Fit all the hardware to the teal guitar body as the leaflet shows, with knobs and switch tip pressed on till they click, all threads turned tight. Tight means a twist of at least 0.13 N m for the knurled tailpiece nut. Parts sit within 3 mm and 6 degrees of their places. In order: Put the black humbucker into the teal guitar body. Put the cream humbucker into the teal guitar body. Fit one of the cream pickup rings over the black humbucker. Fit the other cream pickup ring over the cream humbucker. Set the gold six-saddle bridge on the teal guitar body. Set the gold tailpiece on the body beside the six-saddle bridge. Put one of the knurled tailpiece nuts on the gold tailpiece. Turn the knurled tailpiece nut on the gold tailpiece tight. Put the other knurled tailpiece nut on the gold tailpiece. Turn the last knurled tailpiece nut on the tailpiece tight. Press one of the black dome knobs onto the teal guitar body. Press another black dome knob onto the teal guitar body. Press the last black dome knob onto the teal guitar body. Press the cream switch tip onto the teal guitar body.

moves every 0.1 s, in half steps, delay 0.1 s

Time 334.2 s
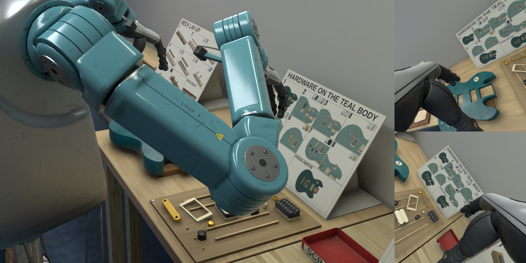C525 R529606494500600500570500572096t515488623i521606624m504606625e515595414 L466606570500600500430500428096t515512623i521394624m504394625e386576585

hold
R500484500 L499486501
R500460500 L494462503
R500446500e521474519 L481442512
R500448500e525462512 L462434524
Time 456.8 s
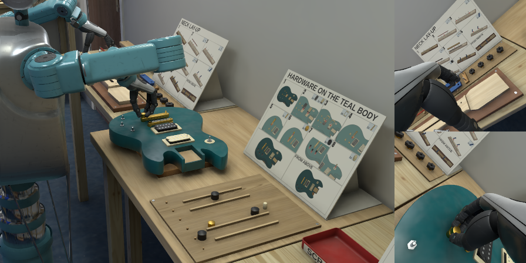C525 R455668652499600500594501535009t515534624i524558625m506557625e477599589 L408643730500600500415500448096t515512623i521394624m504394625e321618740

R502498500500520500500
Rt502511497i499494498m501496499
Rt503512496i499493498m500495498
Rt502509497i499495498m500496498
Rt500503499i499499499m500499499
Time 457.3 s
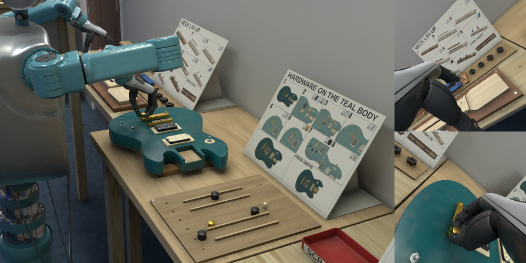C525 R455668652499600501597501526009t515534624i524558625m506558625e477600591 L408642730500600500415500448096t515512623i521394624m504394625e321618740

Rt500499500i500501500m500501500
Rt500499500i500502500m500502500
R500500500498490500500t500499500i500502500m500502500
R500502500498454500500t500499500i500503500m500503500
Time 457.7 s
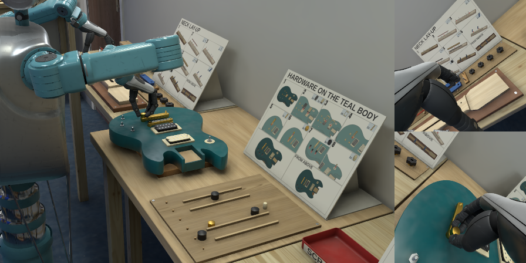C525 R455668652499600500596501529013t514531624i524560625m506559625e477600590 L408642730500600500415500448096t515512623i521394624m504394625e321618740

R500502500500418500500t500496500i500505500m500506500e521484426
R500500498500400500500t501496500
R500498498500396500500t501496500i500503500e516488405
R500500498500396502500t501500500
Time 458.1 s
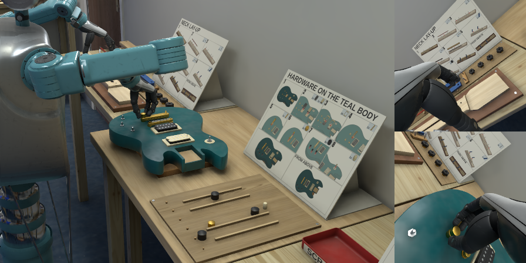C525 R456668652500600499558501582022t515527624i524564625m506565625e480597574 L408642730500600500415500448096t515512623i521394624m504394625e321618740

R500500498500400502500e500476438
R500500500502416502500t500501500e492458472
R500498502502432502500
R502498502500442502500
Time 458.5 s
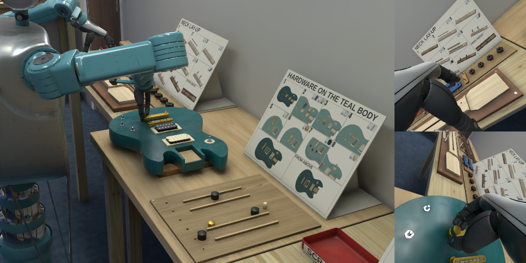C525 R455669651500600498499502600022t515528624i524565625m506565625e479590566 L408642730500600500415500448096t515512623i521394624m504394625e321618740

R504498502500444500500e500496504
R502500502502444500500e510540493
R500502500500444500500e515572489
R500502500500444500500e514584495
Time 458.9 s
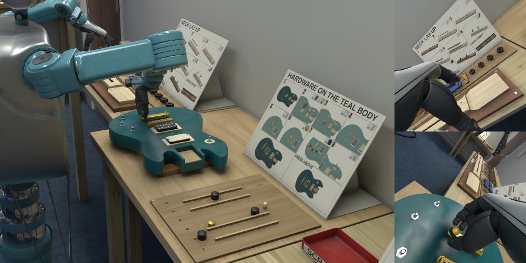C525 R456668652500600499459501591022t515528624i524565625m506565625e481596565 L408642730500600500415500448096t515512623i521394624m504394625e321618740

R500500500500428500500e507582518
R500500500500410500500
R500500500500398500500
R498502502500396500500
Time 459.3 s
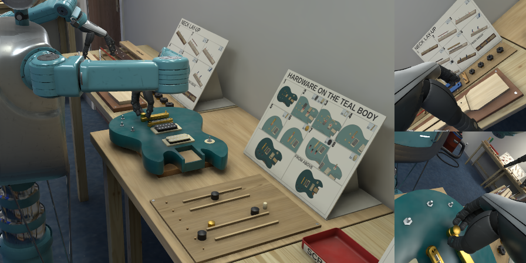C525 R456668651501600499414501551022t515528624i524565625m506565625e481610573 L408642730500600500415500448096t515512623i521394624m504394625e321618740

R498500502500396500500e482512593
R500500502500396498500
R500500502500396496500e468490596
R498500502500400496500
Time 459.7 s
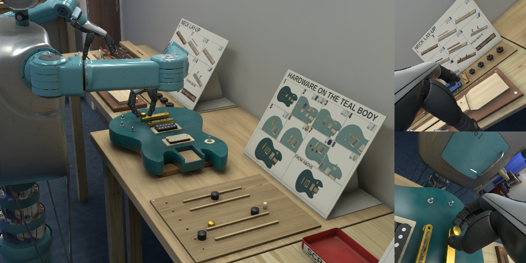C525 R456668652500600501403500477022t515528624i524565625m506565625e477612592 L408642730500600500415500448096t515512623i521394624m504394625e321618740

R500500500498432496500e474486558
R502502500498470498500
hold
R502502500500500498500
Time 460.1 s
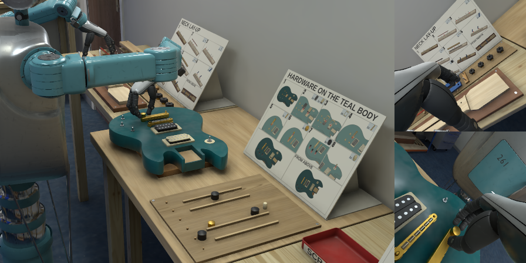C525 R456668652500600500414500448022t515528624i524565625m506565625e474610599 L408642730500600500415500448096t515512623i521394624m504394625e321618740

R500500500
hold
Rt500504500i500496500m500496500
Rt500505500m500495500
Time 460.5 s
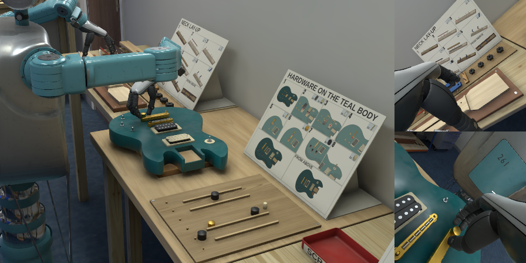C525 R456668652501600500414501449021t515529624i524564625m506565625e474610599 L408642730500600500415500448096t515512623i521394624m504394625e321618740

Ri500496500
R498500500500502500500t500504500i500495500m500495500
Rt500504500m501500500
R500500500t500499500
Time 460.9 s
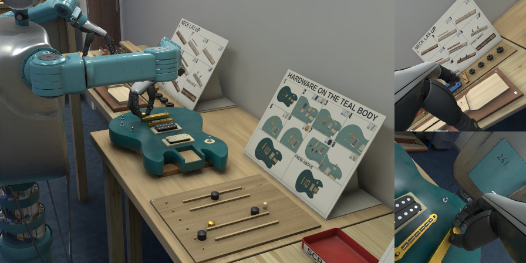C525 R455668652501600500414501449013t515532625i524560625m506560626e474610599 L408642730500600500415500448096t515512623i521394624m504394625e321618740

R500500500500516500500t500505498i499499499m500498498
R500500500500554500500t501510497i499497499m499494498
R502500500500586500500t501509497m499495498e530500432
R502500500500598500500t501506498m500498499
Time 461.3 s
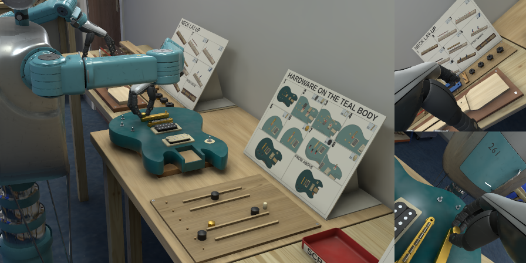C525 R456668652501600500402501482010t515534624i524559625m506559625e477610591 L408642730500600500415500448096t515512623i521394624m504394625e321618740

R500500500500602500500t501507498i499496498m500497499e528490408
R500500498502604500500t501508498i499495498
R502500498502602500500t502510497m500496499e514476413
R502500500502600502500t502511496i499495498m500495498
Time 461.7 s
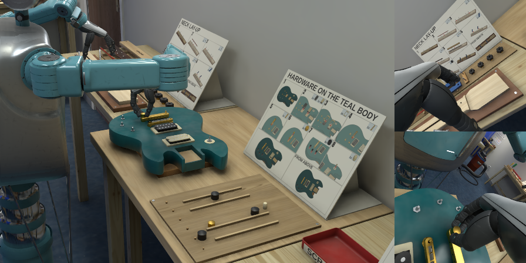C525 R456668652501600499416502554009t514535624i524559625m506559625e481607572 L408642730500600500415500448096t515512623i521394624m504394625e321618740

R500498500502594502500t503512496i499494498e500448446
R500498500502580500500
R500498500500566500500e491432489
R500498500500562502500e492448495
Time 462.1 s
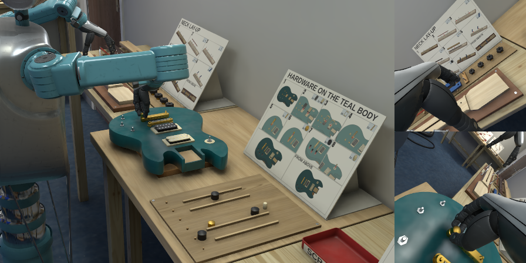C525 R456668651501600499462501592009t515535623i524559625m506559625e481595565 L408642730500600500415500448096t515512623i521394624m504394625e321618740

R500500500500562502500e497484492
R498500500500564500500
R498500500500568500500
R498500500500578500500
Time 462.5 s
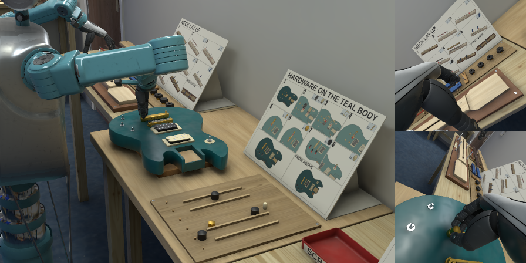C525 R455669651500600499508501600009t515535623i524559625m506559625e480595564 L408642730500600500415500448096t515512623i521394624m504394625e321618740

R500500500500592500500
R500500502502602500500e498520566
R500498502502604500500
R500498502500604498500
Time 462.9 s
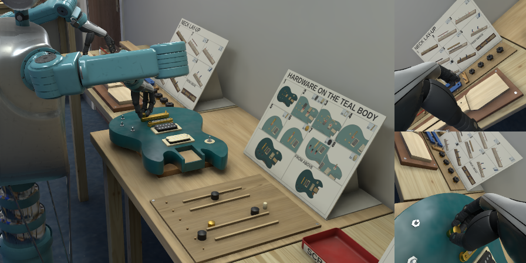C525 R455669651499600500570501571009t515535623i524559625m506559625e480600576 L408642730500600500415500448096t515512623i521394624m504394625e321618740

R500500502498604498500e475516602
R500498502498574498500
R500498500498534498500
hold
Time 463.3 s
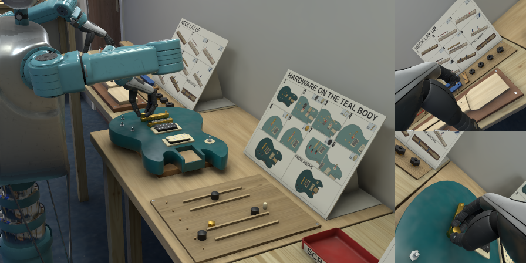C525 R455669652499600500596500527009t515535624i524559625m506559625e477602591 L408642730500600500415500448096t515512623i521394624m504394625e321618740

hold
R502498500500500500500t502511497
Rt501505499i499497499m500498499
Rt500499500i500501500m500501500
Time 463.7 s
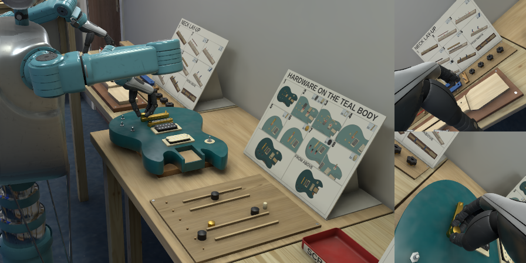C525 R455668652499600500597500526009t515534624i524559625m506559625e477602591 L408642730500600500415500448096t515512623i521394624m504394625e321618740

R500500500500492500500
R500500500500458500500t500499500i500502500m500502500
R502500500498420500500t500499500i500503500m500503500e521482428
R502500500498402500500t500497500i500504500m500504500
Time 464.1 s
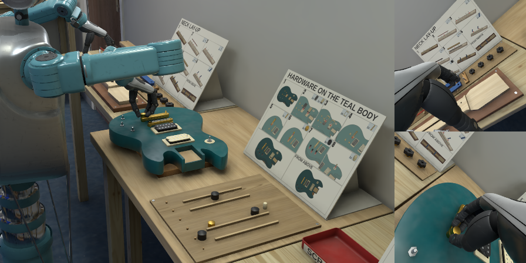C525 R455668652499600500585501553014t515532624i524561625m506561625e479601583 L408642730500600500415500448096t515512623i521394624m504394625e321618740

R500500498500398500500i500503500e516486405
R500500498500396502500t500498499
R500500498500398502500t500499500i500501500m500501500
R500500500500414502500i500501500m500501500e496462464
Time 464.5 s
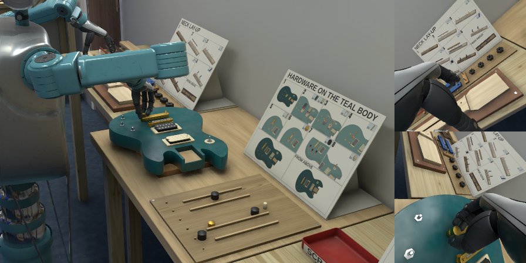C525 R455669651500600499526501597020t514529624i524564625m506564625e481597566 L408642730500600500415500448096t515512623i521394624m504394625e321618740

R502500500500430502500
R502500502500438502500t501499500i500501500
R502500502500440500500m500501500
R502498502502442500500e506528498
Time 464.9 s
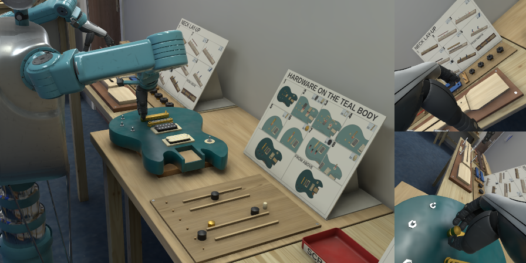C525 R456669651500600499478501597021t515529624i524565625m506565625e480591565 L408642730500600500415500448096t515512623i521394624m504394625e321618740

R500500502500442500500e513570491
R500502500500440500500e512586497
R500500500500424500500e505586522
R500500500500406500500
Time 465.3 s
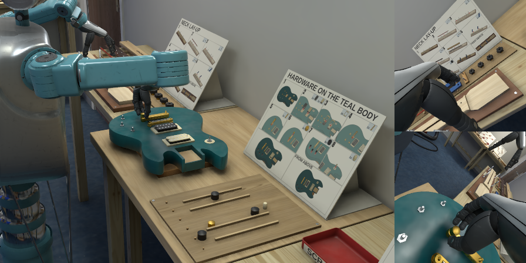C525 R456668652501600499436501577022t515528624i524565625m506565625e482607566 L408642730500600500415500448096t515512623i521394624m504394625e321618740

R500502500500398500500
R500500502500396500500
R498500502498396498500e480506596
R498502502498396498500
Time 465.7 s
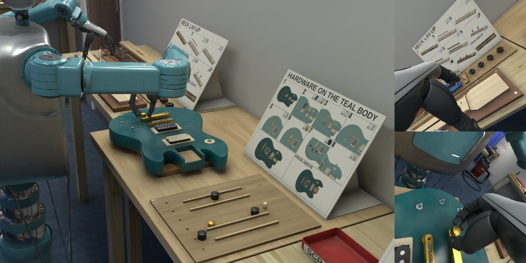C525 R456668652500600500401500512022t515528624i524565625m506565625e480613583 L408642730500600500415500448096t515512623i521394624m504394625e321618740

R500500502500396498500e468486594
R500500500500404498500
R500500500498438496500
hold
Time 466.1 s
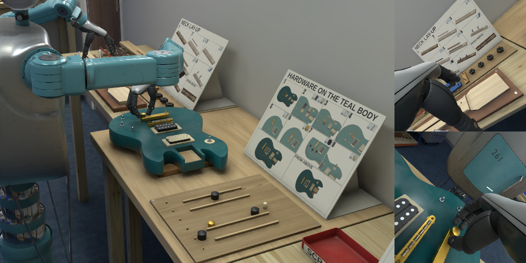C525 R455668652499600500413499450022t515528624i524565625m506565625e474612599 L408642730500600500415500448096t515512623i521394624m504394625e321618740

R504500500500496496500
R502500500
Rt500502500i500498500m500498500
R500500500t500504500i500496500m500496500
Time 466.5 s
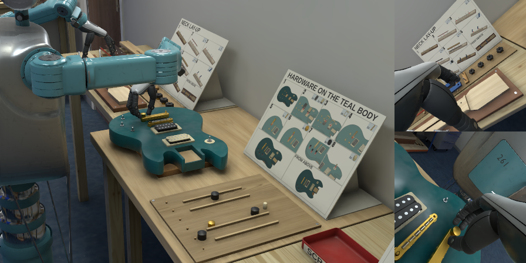C525 R456668652501600500414501449022t515528624i524565625m506565625e474612599 L408642730500600500415500448096t515512623i521394624m504394625e321618740

R502500500
R502500500500502500500t500503500i500496500m500496500
Rt500503500i500496500m500496500
Ri500496500m500496500
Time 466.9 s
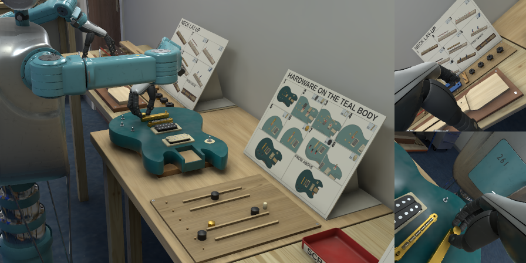C525 R456668652501600500414501449013t515532624i524560625m506561625e474612599 L408642730500600500415500448096t515512623i521394624m504394625e321618740

R500500500500508500500t500503500i499501500m500501500
R502500500500542500500t500503499i499499499m500498499e514496469
R502500500500578500500t501508498i499496499m500495498
R502500498502596500500t501512496i499493498m500493497e533498418
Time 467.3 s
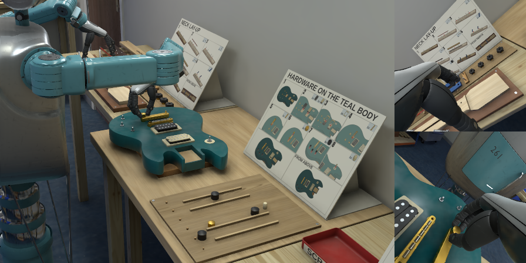C525 R456668652501600499403501476011t515534624i524560625m506560625e477611592 L408642730500600500415500448096t515512623i521394624m504394625e321618740

R502500500502602500500i499493498
R502500500500604500500t501512496i498493498m499493497e524490406
R502500500502604500500
R502498500502602500500e511470417
